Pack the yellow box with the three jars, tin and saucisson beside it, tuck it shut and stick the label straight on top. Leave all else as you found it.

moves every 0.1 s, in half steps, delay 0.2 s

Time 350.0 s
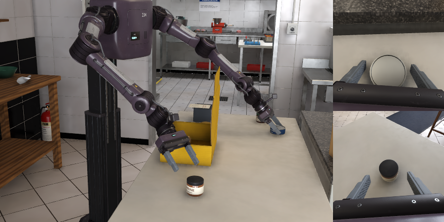C516 R518639559548564440422500437083e423545607 L642656714564573477466500406100e548560768

L496498503500500500460
L496498503500500500490
L496494503500500500490
L494476503500500500490
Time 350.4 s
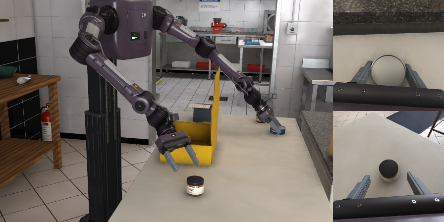C516 R518639559548564440422500437083e423545607 L642656714564573477466500406072e548560768

L487456502
L457452503500498500500
L424456501
L405460502498498499500
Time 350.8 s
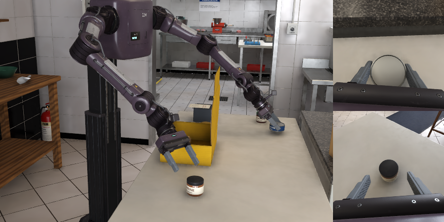C516 R518639559548564440422500437083e423545607 L640651714564573477466500406072e550556773

L399464500498496499500
L397466499e496480544
L397466499500498500500
L397466499500498500500
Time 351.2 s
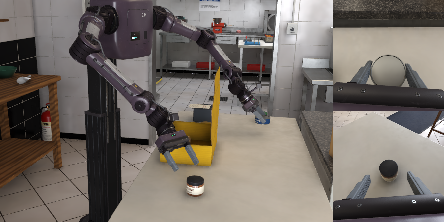C516 R518639559548564440422500437083e423545607 L619642714565573478468500405072e550550790

L397468499500496500500
L397466499
L396466501500496500500
L396466501
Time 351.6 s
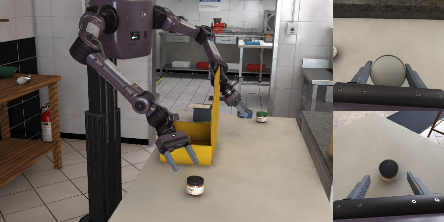C516 R518639559548564440422500437083e424545607 L597635713565573479470500405072e549547799

L397468499500498500500
L396468497502496501500
L396468494
L402474479500498500500
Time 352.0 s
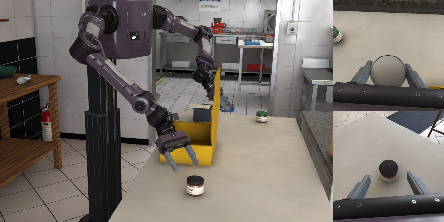C516 R518639559548564440422500437083e424545607 L577628714566573480471500404072e547547803

L410480463500496500500e445620460
L427488443500494500500e430628440
L445498423e442602419
L459506406500496500500
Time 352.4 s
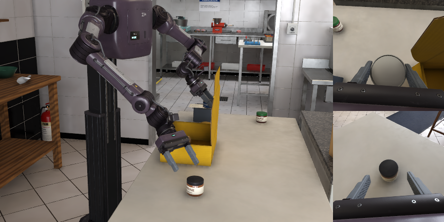C516 R518639559548564440422500437083e424545607 L554622707566573482474500403072e539564799

L473510397
L478510396497498501500
L479510399497498501500
L478512400500498500500
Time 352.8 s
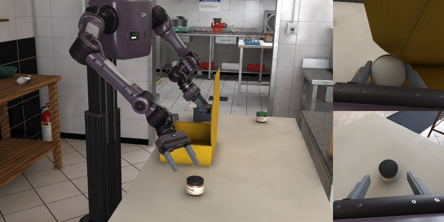C516 R518639559548564440422500437083e424545607 L546624686567573485477501403072e530581779

L479512399500498500500
L479510399497498501500
L480510401497498501500
L484508418
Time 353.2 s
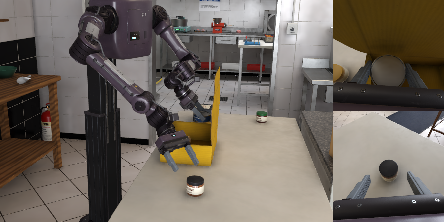C516 R518639559548564440422500437083e424545607 L542627663567573487479501402072e528580755

L489506441
L493502468498498499500
hold
L501498503
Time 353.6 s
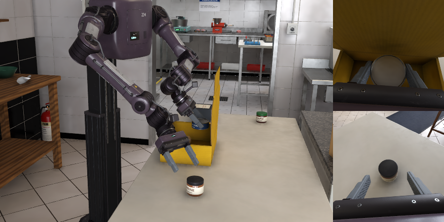C516 R518640559548564440422500437083e424545607 L539629646567573487480501402072e525574737

hold
L501498503
hold
hold
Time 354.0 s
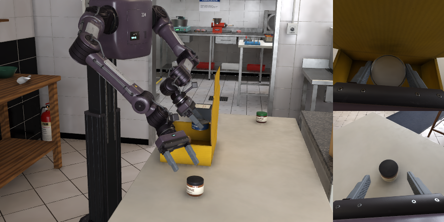C516 R518639559548564440422500437083e424545607 L539629646567573487481500402072e524573735

hold
hold
L504514505
L507534504
L511552501
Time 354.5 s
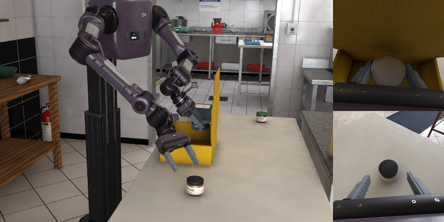C516 R518639559548564440422500437083e424545607 L539629645567573487481500402072e524573735

R502500501 L512564500
R510512490 L509566500
R520526477 L503562502499502502500
R529538466 L501550503
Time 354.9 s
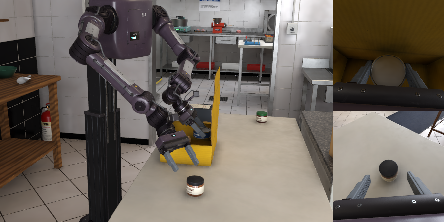C516 R518639559548564440422500437083e424545607 L541638645568573487481501402072e524571732

R532542463 L501538503
R527536469 L500530504
R517526478 L497522505
R509510489 L497510505
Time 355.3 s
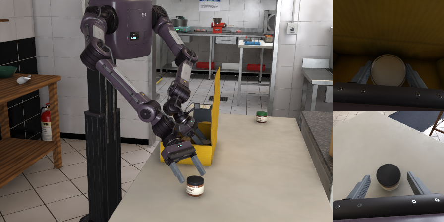C516 R523646552548564440422500437083e435552611 L542651645567573487480500402072e521570729

hold
hold
R498496503500498500460 L498498503500500500510
R501496503500498500460 L499498502500500500509
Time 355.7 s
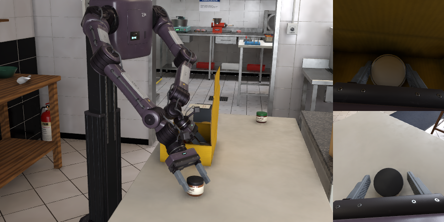C516 R527652548548564440422500437083e441556615 L542655645567573487480500402072e520571728

R499496502500500500460
hold
R498496503500500500460
R500496504500500500460
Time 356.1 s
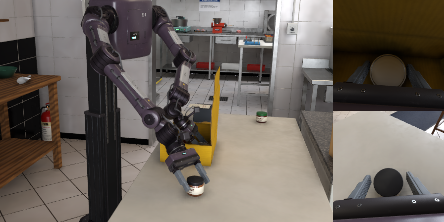C516 R527652548548564441422500437072e441556615 L542655645567573487480500402082e520571728

R499492506500500500490 L498494503
R499474506500500500490 L495476504
R497450510498498499490 L492454507
R496432532498494499500 L483428509
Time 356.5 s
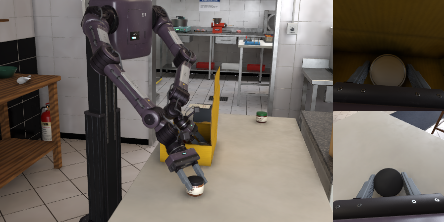C516 R527652548548565441422500437057e440555614 L542655645567573487480500402081e520571728

R493420558500488500500e447444468 L477410512500498500503
R492416571500484500500e444442473 L482410531
R491418577500482500500 L491424557
R497424583500482500500 L508454583499498497500
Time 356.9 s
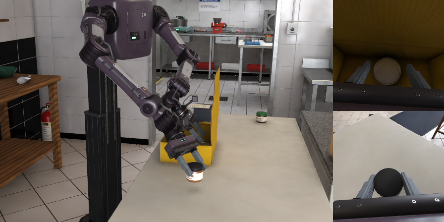C516 R526639554551564443425500433057e430546608 L539641646567573487481500402081e524572733

R501432588500482500500 L521482601
R508448596500482500500 L526498609502496497500
R513464604500482500500 L523502610502496497500
R521484606500480500500 L522502607
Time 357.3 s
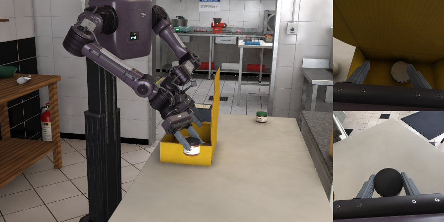C516 R525623572558564450435500424057e418536605 L539630662568573487481499402084e528578750

R525502606500482500500e525506500 L522500607499498497500
R529514608500482500500e538510501 L524500608499496497500
R530514606500482500500 L527500607499496497500
R526516604500484500500 L531500605502496497500
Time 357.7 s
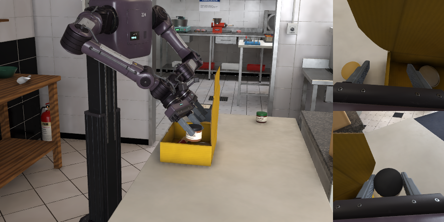C516 R529619594564565459446500416057e418536605 L545630685569571488483500401084e533579772

R525516599500486500500 L537498601502496497500
R519512580500488500500 L548498594499498497500
R512506555500490500500 L560498585499498497500
R506502526 L570500576e551384528
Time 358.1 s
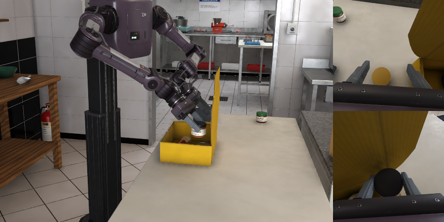C516 R535623616569565467457500410057e426539606 L552630708571570490486500401084e539570790

R501500507 L573500566501496498500e540388527
R497498501 L578500565e526392524
L583498565501498498500e517402519
L586496567499498497500e500426528
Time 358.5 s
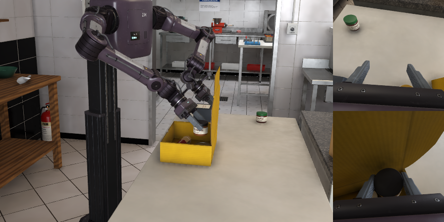C516 R538624624570565470460500408057e429541607 L567630724573568491488500401084e550545798

Re504498500 L586498567499498497500e483460546
L584500566499496497500e473488560
L584498566e465506558
L583502565500498496500e468514549
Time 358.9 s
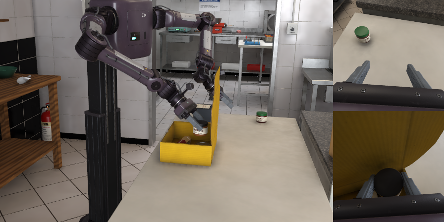C516 R537624624570565470461500408057e429541607 L586630738574567492489500401084e550529806

L584506563e477512533
L578520558499498497500e489518512
L570536551499498497500e502522492
L553540541501498498500
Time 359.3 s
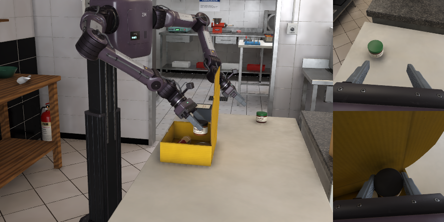C516 R537624624570565470461500408057e429541607 L605631752575566493491500400084e543530817

L535532527501498498500
L516518516
L502504505
hold
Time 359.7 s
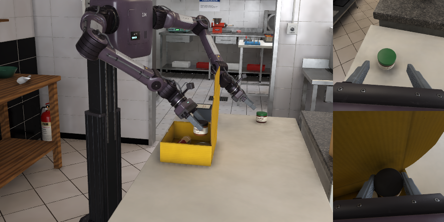C516 R538624624570565470460500408057e429541607 L618639761576565495493500400084e544534815

R496498500
hold
hold
hold
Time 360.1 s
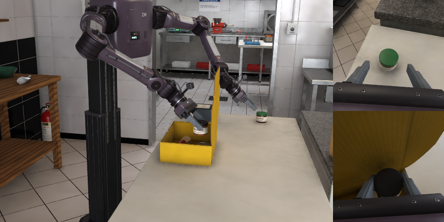C516 R537624624570565470460500408057e429541607 L618640762576564495493500400084e544535814

R496500500 L497498498
hold
hold
hold
R501514498
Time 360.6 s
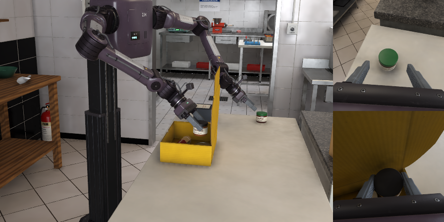C516 R537624624570565470460500408057e429541607 L618640762576564495493500400084e544535814

R506532497
R508552498
R508564498 L500500500
R504570500 L514512499
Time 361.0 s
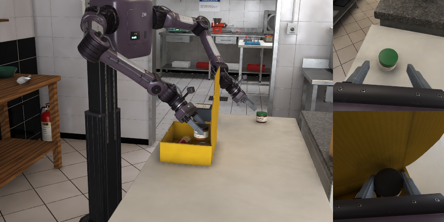C516 R538628623570565470461500408057e431542607 L618640762576565495493500400084e544535814

R501564498 L531526497
R498552499 L544536495
R496538500 L549540495
R496528500 L541536496
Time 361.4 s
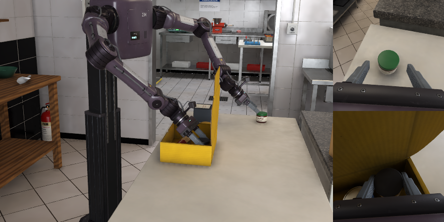C516 R540644623570565470461500408057e437550611 L623644761576565495493500400084e546537811

R497520501 L529524498
R496510503 L514510499
hold
L497496501
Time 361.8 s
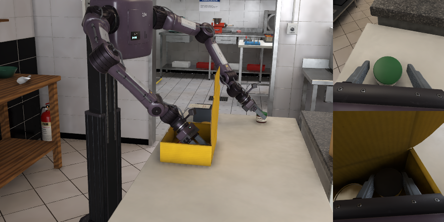C516 R540651623570565470461500408057e439554613 L632651761576565495493500400084e549543802

R497498498498500499510 L497496501500500500460
R497498498498500499508 L497498501500500500460
L498498499498500499460
hold
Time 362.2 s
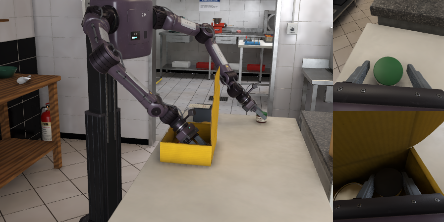C516 R540651623570564470461500408057e440554614 L632652761576565495493500400084e549544801

hold
L496496500501500498460
L496496500501500498460
L497496501500500500490
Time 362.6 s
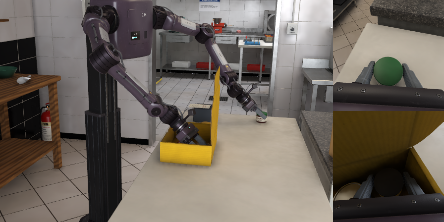C516 R540651623570564469461499408065e440554614 L632652761576564494493499400060e549544801

R497496501 L498492499500500500490
R495478502 L495474497500500500490
R489456503 L491454488500502500500
R480434507e476462477 L476446461500508500500
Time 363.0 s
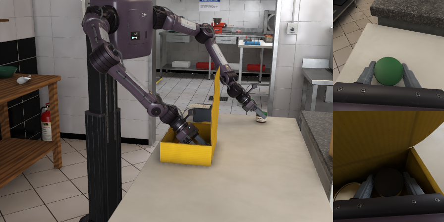C516 R540650623570564470461499408065e440554614 L632651761576564495493500400057e549544801

R472418505501500498473 L459446431500514500500
R470420492502490501500 L450450414501518498500e505480498
R472430473501480503500 L448452409501518498500e507482492
R477450455500472504500 L447454410500518500500e508486491
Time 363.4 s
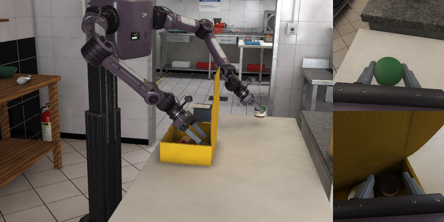C516 R537637624570564470461500408065e433546609 L628642753576565490487500401057e548538806

R483470445500468504500 L447456410500518500500e509488489
R485478441500466504500 L450456414500518500500e510492483
R486478439500464504500 L452458418500518500500e510490483
R485476441500464504500 L461464434500514500500
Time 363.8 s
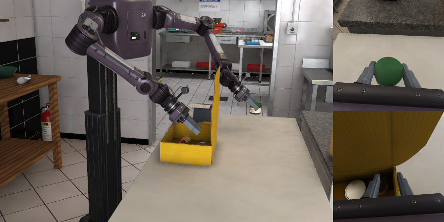C516 R532626614573567486482499402038e421536605 L615631730574564479472500404057e550535805

R484476443500466504500 L470476456500510500500
R483476445500468504500 L485486478
R486478448503468504500
R489482459501474503500
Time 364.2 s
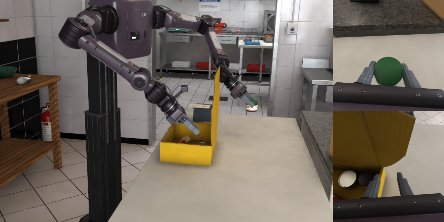C516 R528621600572569505509498400038e415530604 L608624718571565472463501407057e551533802

R491488474499482502500
R494494490
R497496498
R497496501500500500500
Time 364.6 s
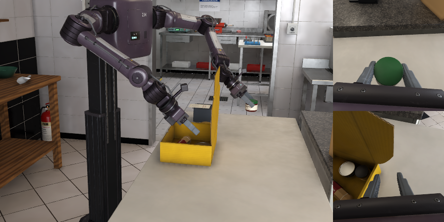C516 R527618593569570517525499403038e417528604 L608624717571565472463501407057e551533802

hold
hold
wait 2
R498498503
R500498504 L498498503
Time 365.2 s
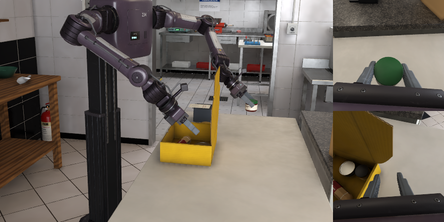C516 R526618592569571518526499403038e417528604 L608624717571565472463500407057e551533802

hold
hold
hold
B499498502
B496491507
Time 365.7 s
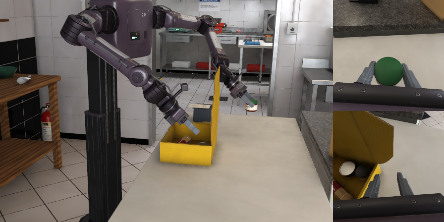C516 R527618592569571518526499403038e417528604 L608624717571564472463500407057e551533802

B493480515
R491498500500500500500 B490470522
B487461529
B484453534
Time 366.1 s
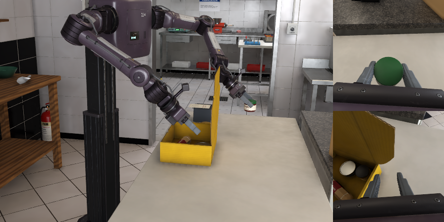C516 R527618593568571519528499404038e416528601 L606625720571565474465500406057e546533802

B483447539
R500498500 B482443542
B481441544
B481440545
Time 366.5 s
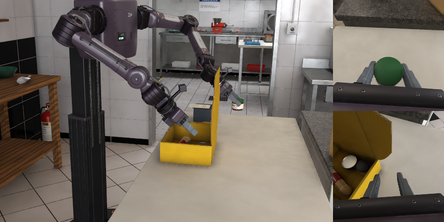C516 R524618589566571525536499407038e414528587 L592624722574564480473500404057e523533800

B482441544
B483443541
B483449538
B485455533
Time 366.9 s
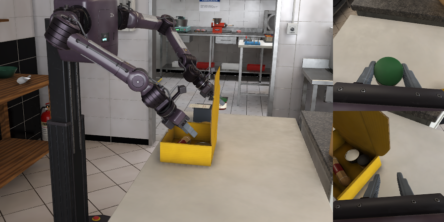C516 R522617584562571535550499413038e414528567 L569624726576564491488500401057e492533793

B488463528
B491472521
B494482514
B497492506
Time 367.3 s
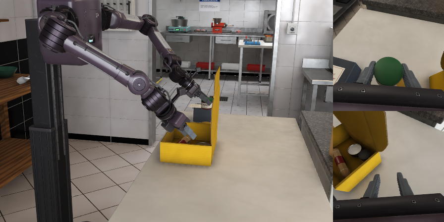C516 R521618580558571540558499418038e415528552 L554624725577564499498501400057e469533785

hold
hold
hold
hold
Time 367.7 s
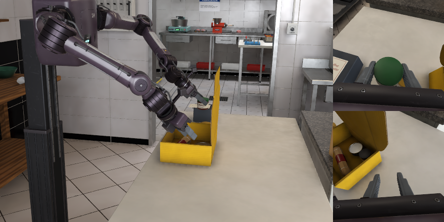C516 R521618579556571542561499420038e416528548 L549624725576565501501501400057e464533782

hold
R507486504500494500500 L496496479
R521472512499488502500 L495498460
R537456521499480502500 L495500440
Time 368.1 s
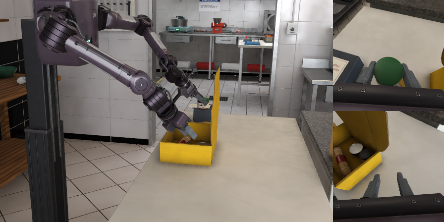C516 R521618579556571542561499420038e415528548 L549624726576564501501500400057e464533783

R546448524498474503500 L495500424
R550442526498474503500 L493496411
R545444523498476503500 L492496408
R533454519499480502500 L490496407
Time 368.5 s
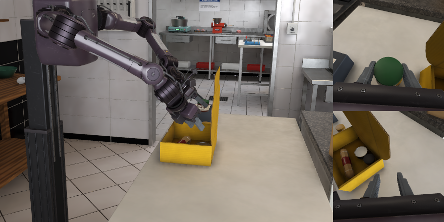C516 R529609583549572549571500430038e424524552 L548624713576565501501501400057e469536776

R522466515500486500500 L491494406
R508482507500492500500 L490494407
L490496407
L493498411
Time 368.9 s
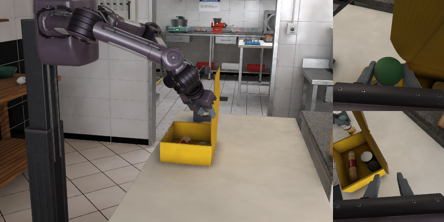C516 R537600587540573555581501441038e434520558 L547624692576564501501501400057e476542763

L493496418e516520426
L494496437
L497496457
L495498481498502499500
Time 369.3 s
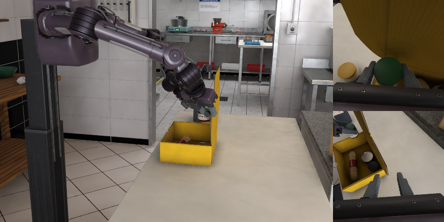C516 R538599586539573556582501442038e435520559 L546624673576565502501501400057e480549747

hold
R497496505
hold
hold
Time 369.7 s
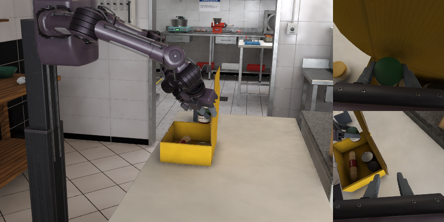C516 R538599586539573556582501442038e435520559 L545624666577564501501500400057e481550742

hold
L499498502
L500496504
hold
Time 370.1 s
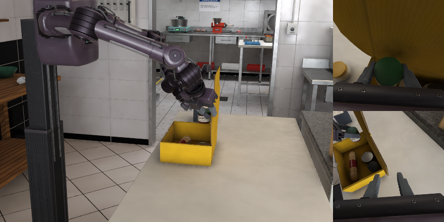C516 R538599587539573556582501442038e435520559 L545624666577564500501500400057e481550742

hold
hold
hold
L502514501
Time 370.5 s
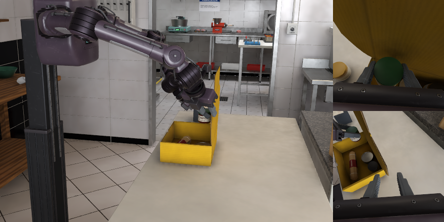C516 R538599587539573556582501442038e435520559 L546624667577564500501500400057e481550743

L506534501
L509552500
L510564499
L507568499
